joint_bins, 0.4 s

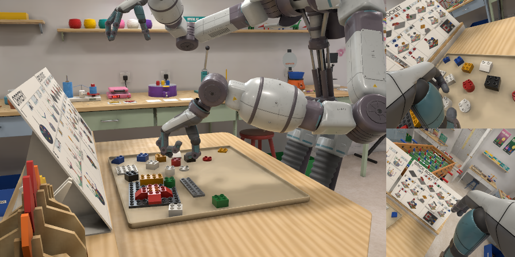R joints 66 57 -34 120 56 -94 43, 650 -300 428, 0 0 -100, 100 0 0, 119, tips 21 -14 152, 30 130 154, 6 130 155. L joints 30 30 -27 104 44 -69 -13, 636 133 47, 0 -1 -100, -73 69 0, 24, tips 24 -27 133, 25 -89 135, 8 -54 93. Torso joints 544. Camera 1064 1140 390, -42 -88 -22, -90 43 -1

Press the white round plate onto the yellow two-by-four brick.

128 128 128 128 128 128 128 255 128 128 128 128 128 128 128 128 128 116 122 130 141 96 125 162 53 128 128 128 128 128 128 128 128 128 128
